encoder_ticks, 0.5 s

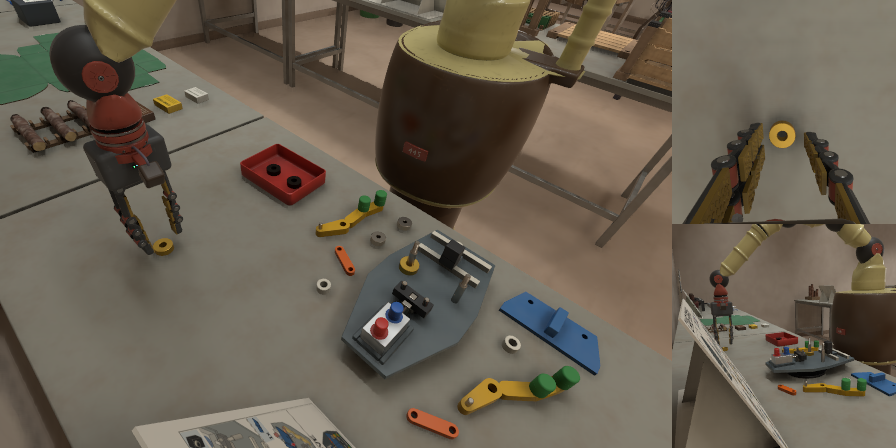R joints 18 50 26 60 0 43 77, 716 -219 47, 0 0 -100, -100 10 0, 45. Torso joints 273. Base. Camera 888 255 504, -60 -39 -70, -61 79 8
2251,2618,2349,2729,2053,2540,2928,45,273,0,0,2048

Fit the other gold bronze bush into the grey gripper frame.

2251,2639,2349,2716,2054,2530,2928,45,273,0,0,2048
